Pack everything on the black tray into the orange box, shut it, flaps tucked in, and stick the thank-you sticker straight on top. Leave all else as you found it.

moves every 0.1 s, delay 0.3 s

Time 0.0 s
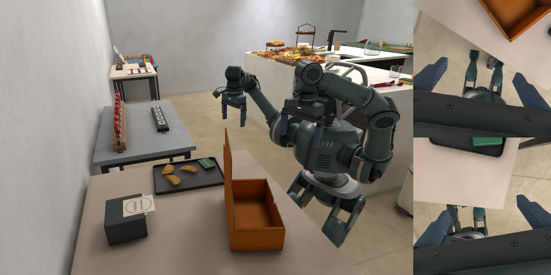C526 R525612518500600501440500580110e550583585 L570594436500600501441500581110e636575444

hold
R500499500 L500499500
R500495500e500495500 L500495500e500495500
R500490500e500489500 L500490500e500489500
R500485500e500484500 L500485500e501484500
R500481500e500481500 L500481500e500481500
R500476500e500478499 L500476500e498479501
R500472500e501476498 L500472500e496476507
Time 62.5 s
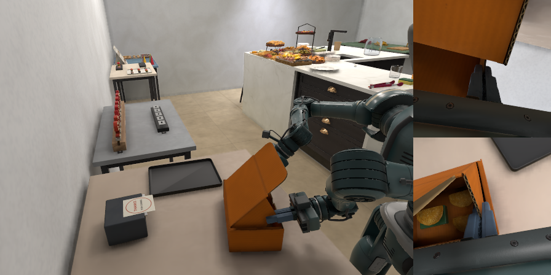C526 R539637447431573500502502600003e603596518 L538635392402519497504503400003e566569349

hold
R499500500500499500516
hold
hold
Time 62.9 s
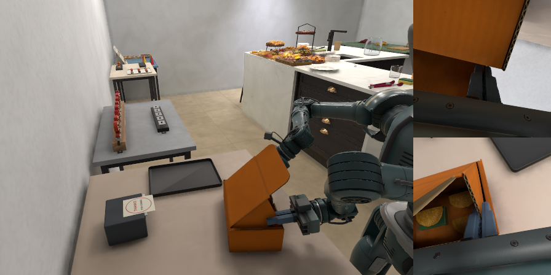C526 R539637447430571500502502600003e603597518 L538635391402517497504503400002e565570350

hold
R500500500
hold
R501499500
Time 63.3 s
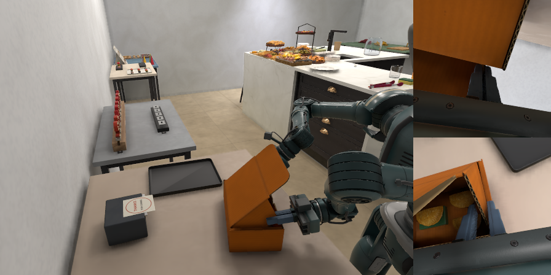C526 R539637447430571499501502600019e603597518 L538635391402518497504503400002e565570350

R504496500
R509491501
R515484500501499500500e502488505
R520479498503497500500
R520478495507493499500
R517480493510489499500
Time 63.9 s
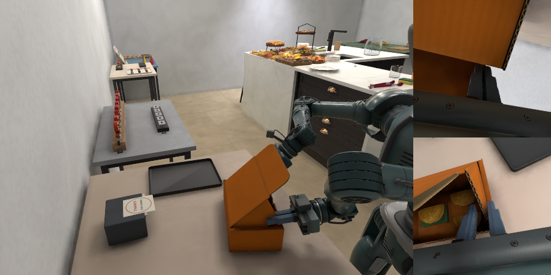C526 R542634447430571499501502600019e604595519 L538635392402518497504503400002e565570350

R514482491512486499500
R513483489513485498500
R513483489513484498500
R513483489513484498500
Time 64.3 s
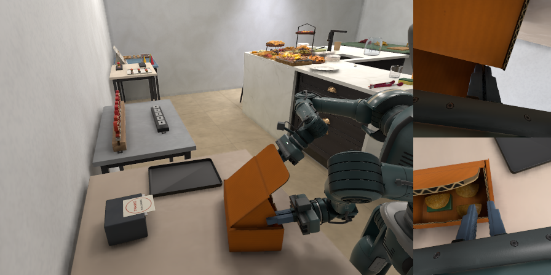C526 R550625444431572498486489599019e603588519 L538635392402518497504502400002e565570350

R513483490513485499500
R514482490513485499500
R514482490513485499500
R513482490513485499537
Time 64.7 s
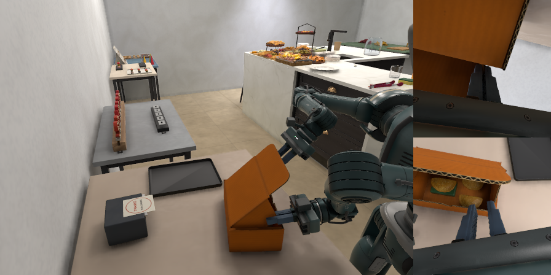C526 R555618440434575497464472589019e599582516 L538635392402518497504502400002e565570350

R511483490513485498500
R507482490513485498500e494480491
R497481491512485499500e496481491
R487480491512484499500e497482491
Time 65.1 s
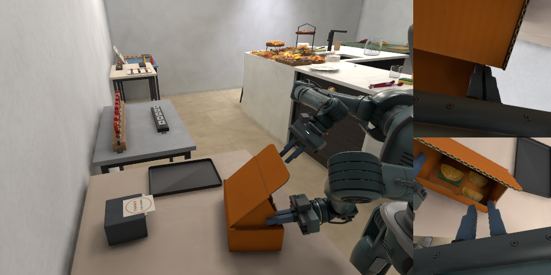C526 R561610435436577496445458572028e596574512 L538635392402518497504502400002e565570350

R481480492513484499500
R479480492513485499500
R478479492513485499500
R477479492513485499500
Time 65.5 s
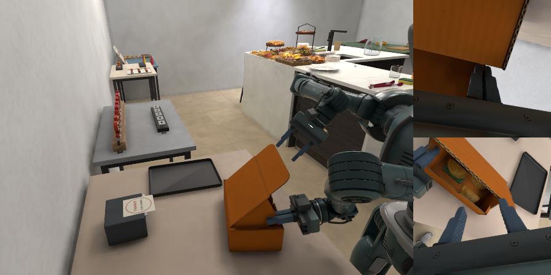C526 R557602432439579496430448550056e594567508 L538635392402518497504502400002e565570350

R477483492513485499500
R476489492512485499500
R475503493512485499500
R476516494511487500500
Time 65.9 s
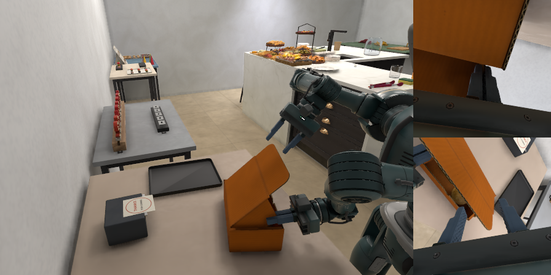C526 R547594429441581498421443523056e592561502 L538635392402518497504502400002e565570350

R488522497507491500500
R501522499503496500500
R511521500501499500500
R514522500
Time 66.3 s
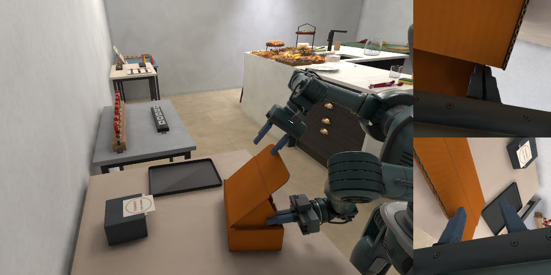C526 R539598426443582500418443500056e589563498 L538635392402518497504502400002e565570350

R511525500
R507527501e500509504
R501528501
R498527500
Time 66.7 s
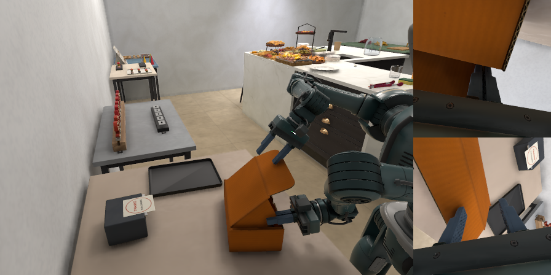C526 R543606426442582500418442499055e588567500 L538636392401517497503503400002e565570350

R496522500
R496516500
R497510501
hold
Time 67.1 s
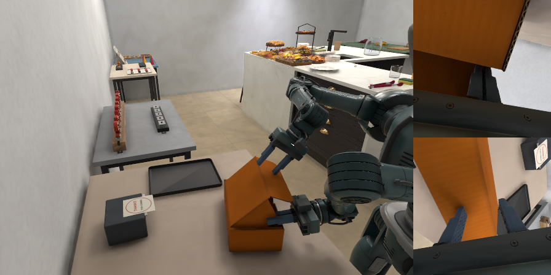C526 R543616426442582500418442499055e588571500 L538636392402517497503503400002e565570350

hold
hold
L500500500501500498516
hold
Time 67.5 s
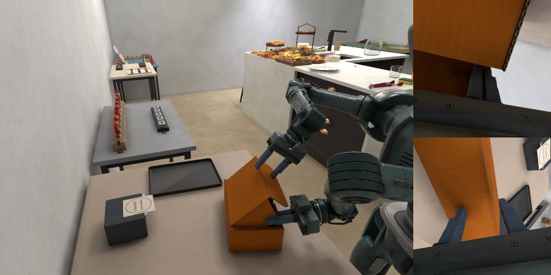C526 R542617426442582500418442498055e587572500 L538636392402517497503503400002e565570350

R500502500500500500500
hold
hold
hold
